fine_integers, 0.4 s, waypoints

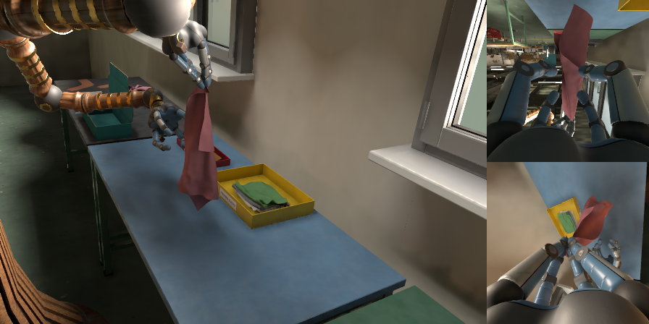R 581 -226 545, 45 0 -89, -32 93 -17, 0, tips 0 -9 183, 10 1 184, -1 11 184, -12 -2 182. L 572 -24 291, -1 -96 -28, 70 19 -68, 64, tips 0 41 179, 41 0 179, 0 -42 178, -42 0 179. Base. Camera 104 -1315 808, 46 79 -40, 88 -48 6
58112,-22576,54504,-4944,26383,-1230,45,0,-924,18303,969,83,18359,-70,1081,18407,-1225,-219,18211,57198,-2370,29106,8434,20321,-15359,6356,0,4134,17874,4144,17,17876,33,-4182,17841,-4195,45,17885,0,0,0

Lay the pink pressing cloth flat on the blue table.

58235,-22574,54317,-1488,26800,-411,0,0,613,17520,-1118,45,17308,-38,-1074,17325,680,10,17083,56851,-2785,30115,8426,20191,-15415,6364,0,4143,17873,4127,32,17869,42,-4191,17836,-4204,39,17880,2,-2,0
